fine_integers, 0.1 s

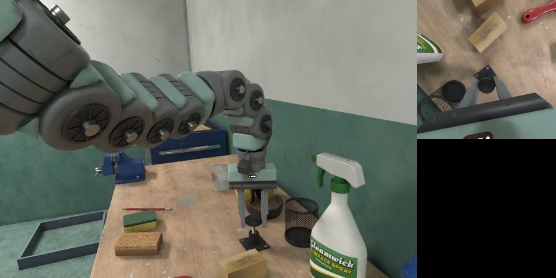R 496 414 67, 0 0 -100, -99 15 0, 41. Base. Camera 379 -200 434, 3 97 -23, 100 -5 -7
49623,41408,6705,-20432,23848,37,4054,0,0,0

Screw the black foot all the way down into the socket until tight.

49514,41401,6407,-19828,24324,-32,5554,-4,4,3
